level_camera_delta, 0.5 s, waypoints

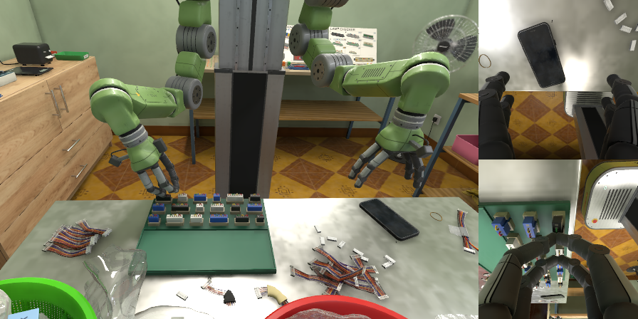R -165 431 557, 40 92 1, -4 1 100, 0, tips 18 -6 146, 18 2 145, -18 5 147, -18 -7 146. L 380 373 551, 0 100 0, -100 0 -5, 126, tips 18 74 147, 18 -74 147, -18 -74 147, -18 74 147. Base. Camera 490, 2 51 86, 100 -4 0

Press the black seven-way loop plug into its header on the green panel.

R499491500501500499502t500494501i500506500m500506500r500495500 L499500498500500500500 B500500500
